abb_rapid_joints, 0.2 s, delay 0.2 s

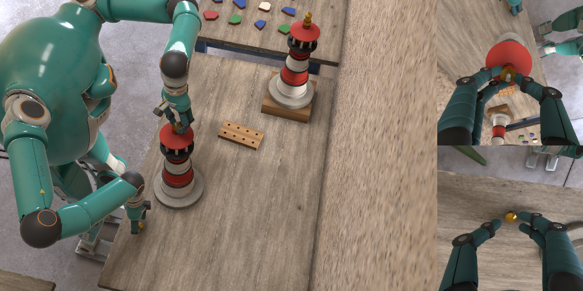R joints 74 80 -87 129 72 -65 -31, 334 -277 46, 0 0 -100, -18 98 0, 29, tips 0 -24 145, 12 22 146, -12 23 147. L joints 117 23 -64 79 -77 102 -123, 413 -94 353, 0 -1 -100, -89 45 -1, 10, tips 0 14 144, 12 -19 147, -12 -7 144. Torso joints 468. Base. Camera 683 -942 1504, -10 57 -82, 97 23 4
T_ROB_R: MoveAbsJ [73.8,80.3,-87.0,128.5,72.4,-65.3,-31.4], vmax, fine, tool0;
T_ROB_R: g_MoveTo 29.3;
T_ROB_R: Set_thumb [0.0,-23.8,145.3];
T_ROB_R: Set_index [11.5,22.4,146.5];
T_ROB_R: Set_middle [-11.5,22.7,146.7];
T_ROB_L: MoveAbsJ [116.5,22.8,-63.7,78.8,-77.3,101.9,-122.9], vmax, fine, tool0;
T_ROB_L: g_MoveTo 9.9;
T_ROB_L: Set_thumb [0.0,13.7,143.8];
T_ROB_L: Set_index [11.5,-19.5,147.1];
T_ROB_L: Set_middle [-11.5,-7.1,144.3];
Set_torso [467.6];
Set_base [0.0,0.0,0.0];

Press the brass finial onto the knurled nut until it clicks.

T_ROB_R: MoveAbsJ [71.5,78.1,-88.0,126.2,69.6,-63.7,-31.0], vmax, fine, tool0;
T_ROB_R: g_MoveTo 15.0;
T_ROB_R: Set_thumb [0.0,-16.8,145.2];
T_ROB_R: Set_index [11.5,14.0,146.5];
T_ROB_R: Set_middle [-11.5,14.2,146.7];
T_ROB_L: MoveAbsJ [117.8,23.0,-64.9,78.2,-75.6,101.3,-123.5], vmax, fine, tool0;
T_ROB_L: g_MoveTo 16.8;
T_ROB_L: Set_thumb [0.0,18.3,144.2];
T_ROB_L: Set_index [11.5,-23.6,147.5];
T_ROB_L: Set_middle [-11.5,-11.0,144.7];
Set_base [0.1,0.0,0.0];
